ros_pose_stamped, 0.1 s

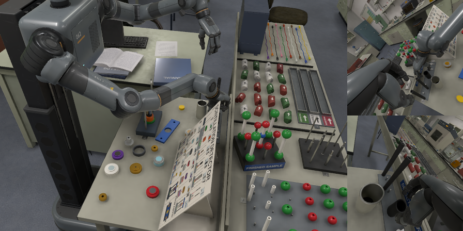R 627 145 83, 0 0 -100, 70 72 0, 49, tips 17 14 123, 26 79 125, 6 80 125, -13 41 67. L 547 292 312, 1 0 -100, -76 65 -1, 36, tips 17 -21 124, 26 -73 125, 6 -73 125, -13 -40 66. Base. Camera 611 -923 958, -13 74 -66, 98 18 2
right_pose: {position: {x: 0.6272, y: 0.1451, z: 0.0834}, orientation: {x: 0.376, y: 0.927, z: -0.001, w: 0.000}}
right_gripper: {position: 0.0486}
right_thumb: {thumb_x: 0.0168, thumb_y: 0.0144, thumb_z: 0.1233}
right_index: {index_x: 0.0265, index_y: 0.0791, index_z: 0.1247}
right_middle: {middle_x: 0.0056, middle_y: 0.0799, middle_z: 0.1247}
right_ring: {ring_x: -0.0132, ring_y: 0.0407, ring_z: 0.0665}
left_pose: {position: {x: 0.5474, y: 0.2918, z: 0.3118}, orientation: {x: -0.420, y: 0.907, z: -0.002, w: 0.003}}
left_gripper: {position: 0.0360}
left_thumb: {thumb_x: 0.0169, thumb_y: -0.0205, thumb_z: 0.1237}
left_index: {index_x: 0.0259, index_y: -0.0733, index_z: 0.1251}
left_middle: {middle_x: 0.0056, middle_y: -0.0727, middle_z: 0.1245}
left_ring: {ring_x: -0.0131, ring_y: -0.0404, ring_z: 0.0663}
base: {forward: 0.0000, left: 0.0000, turn_left: 0.000}

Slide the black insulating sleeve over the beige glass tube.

right_pose: {position: {x: 0.6281, y: 0.1445, z: 0.0662}, orientation: {x: 0.376, y: 0.927, z: -0.001, w: 0.000}}
right_gripper: {position: 0.0483}
right_thumb: {thumb_x: 0.0169, thumb_y: 0.0146, thumb_z: 0.1233}
right_index: {index_x: 0.0266, index_y: 0.0789, index_z: 0.1247}
right_middle: {middle_x: 0.0056, middle_y: 0.0800, middle_z: 0.1247}
right_ring: {ring_x: -0.0133, ring_y: 0.0407, ring_z: 0.0666}
left_thumb: {thumb_x: 0.0168, thumb_y: -0.0206, thumb_z: 0.1237}
left_index: {index_x: 0.0264, index_y: -0.0733, index_z: 0.1251}
left_middle: {middle_x: 0.0056, middle_y: -0.0728, middle_z: 0.1245}
left_ring: {ring_x: -0.0133, ring_y: -0.0402, ring_z: 0.0656}
base: {forward: -0.0001, left: 0.0000, turn_left: 0.000}
